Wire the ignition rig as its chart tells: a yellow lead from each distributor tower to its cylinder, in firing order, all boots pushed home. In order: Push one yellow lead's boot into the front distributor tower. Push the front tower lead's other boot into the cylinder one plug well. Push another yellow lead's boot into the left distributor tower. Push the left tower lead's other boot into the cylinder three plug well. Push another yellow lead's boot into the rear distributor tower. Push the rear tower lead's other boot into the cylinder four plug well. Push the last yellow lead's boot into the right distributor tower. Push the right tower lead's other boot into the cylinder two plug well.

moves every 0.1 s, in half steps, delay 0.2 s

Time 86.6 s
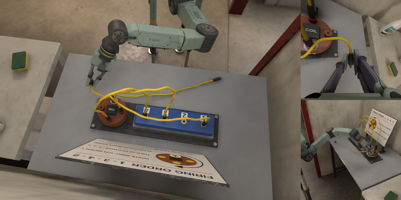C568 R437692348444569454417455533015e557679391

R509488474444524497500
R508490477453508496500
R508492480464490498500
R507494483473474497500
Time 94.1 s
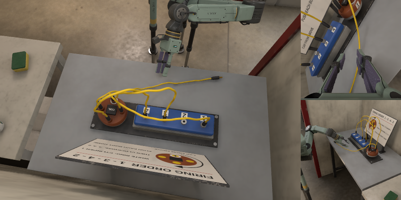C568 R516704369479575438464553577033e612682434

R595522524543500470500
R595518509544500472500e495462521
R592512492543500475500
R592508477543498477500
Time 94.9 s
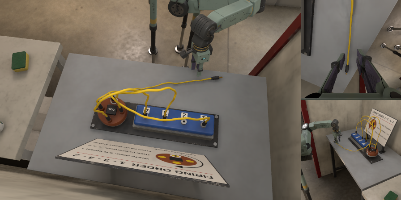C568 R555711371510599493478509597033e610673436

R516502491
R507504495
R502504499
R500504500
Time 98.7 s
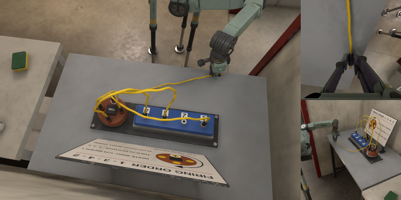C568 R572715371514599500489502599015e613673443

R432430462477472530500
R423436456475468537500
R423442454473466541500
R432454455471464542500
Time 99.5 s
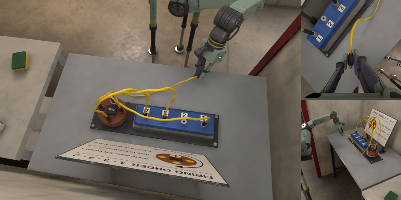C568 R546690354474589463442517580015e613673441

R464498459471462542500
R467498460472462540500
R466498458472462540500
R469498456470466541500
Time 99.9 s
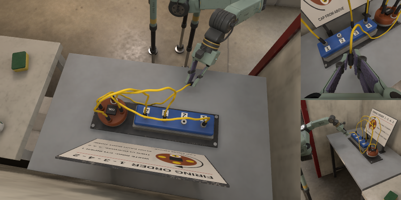C568 R538688344465569437418510557015e616679445

R475498454470474538500
R487496446469488532500
R496494439466502524500
R510496434464516515500
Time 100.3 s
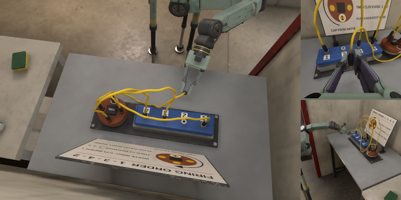C568 R532687334465544417407495536015e618684444

R515498434465524510500e507570485
R514506439470522506500e500546486
R509512450478516503500e497528485
R499518464486510500500e495522482
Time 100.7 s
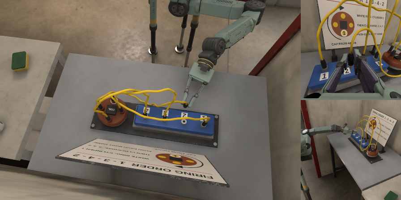C568 R534686320452519415413495548015e619697440

R496520476e495522482
R495516486
R494512492
hold
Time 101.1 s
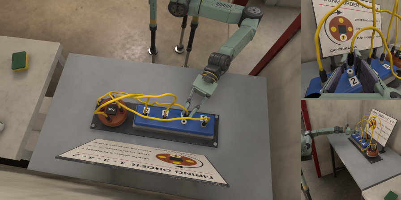C568 R533690313446511417416499554015e618701436

hold
R500500500
hold
hold
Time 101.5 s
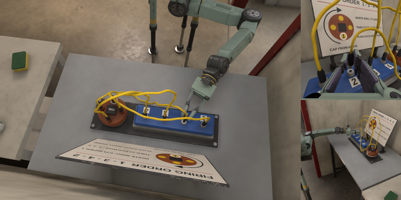C568 R533691312446511416416499554015e617702435

hold
R500502500
R502506499501500502500
R502510499
R500512500
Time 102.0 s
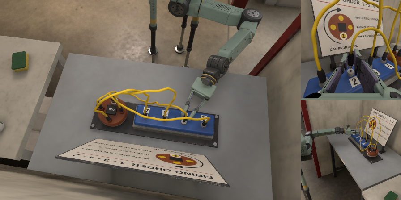C568 R533692312446511416416498554015e617703435

R500512500
R500512500
R500512500
R500512500
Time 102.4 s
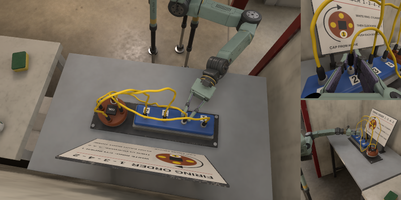C568 R533694312446511416416498554015e618705435

R500512500
R500514500503500500500
R500516500
R500518500
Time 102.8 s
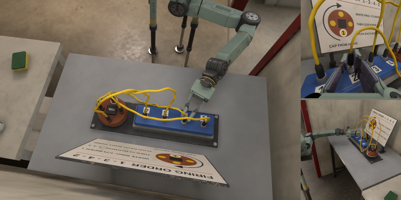C568 R533696312446511416416498554015e617708435

R500516500
R500520500
R500524500
R502526499
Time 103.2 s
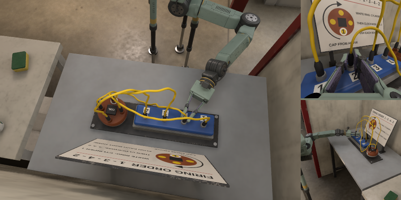C568 R533697312446510416416498554015e617710435

R500530497
R500526497
hold
hold
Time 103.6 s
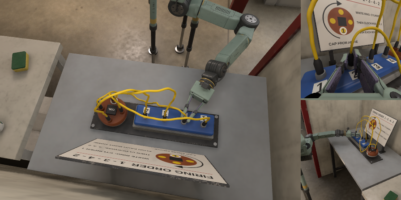C568 R533699312446509416416498554015e617712435

R499518498
R499512498
R499504498e504470502
R500496500e503470500
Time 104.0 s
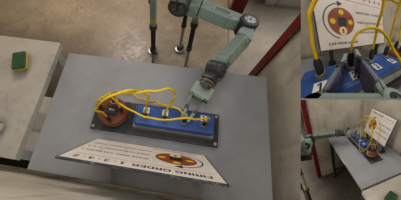C568 R533699312446510417416498554015e617711435

hold
hold
hold
R500498500500500500518
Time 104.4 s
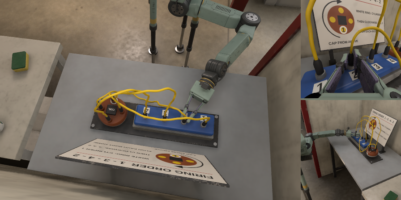C568 R533699312446512417416497554015e618708435

R500500500
hold
hold
hold
hold
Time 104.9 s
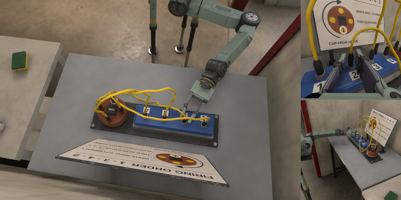C568 R533698312446512417416497554033e618708435

R505498507
R510494515
R518488526
R524482537500500500527
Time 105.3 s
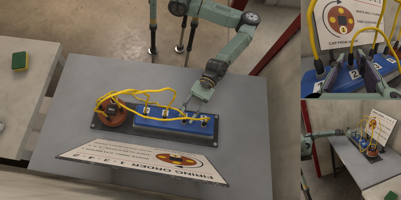C568 R534698313446512417416497554033e618707437

R534472552
R542464563e523448579
R543460565e520444584
R540462560e514468573
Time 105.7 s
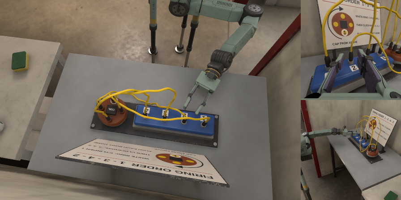C568 R541692324446512416416497554045e623701449

R528470544e511490554
R520482528500502500500
R508490514
hold
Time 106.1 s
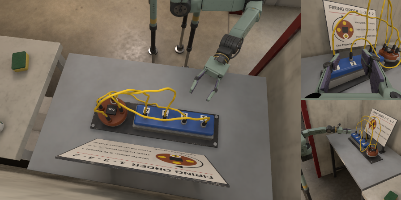C568 R548686334446512416416498554060e625697462

hold
hold
hold
hold
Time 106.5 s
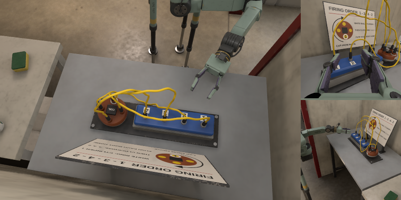C568 R548685335446512417416498554060e625698462

hold
hold
hold
hold
